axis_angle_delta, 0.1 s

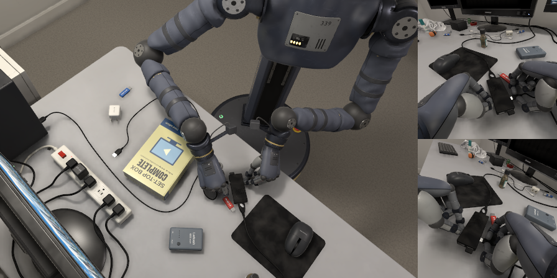R 471 -162 -1, -8 38 -92, 95 30 4, 0, tips 17 35 107, 19 55 108, 6 45 63, -10 43 56, -22 42 51. L 448 -99 15, 18 -48 -86, -94 -35 0, 0, tips 15 -45 124, 16 -54 126, 6 -45 63, -10 -43 56, -22 -42 51. Base. Camera 880 -230 1028, -48 0 -88, -14 99 7

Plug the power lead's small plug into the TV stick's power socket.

right position: 0.0 0.0 0.0; gripper: 0.0; thumb: 0.1 0.4 -0.2; index: 0.0 -0.4 -0.2; middle: 0.0 0.0 0.2; ring: 0.0 -0.1 0.1; little: 0.1 0.0 0.0
left position: 0.0 0.0 -0.1; thumb: 0.1 -1.0 -0.4; index: 0.2 1.3 -0.5; middle: 0.0 0.0 0.0; ring: 0.0 -0.1 -0.1; little: 0.1 0.0 0.0
base: 0.0 0.0 0.0
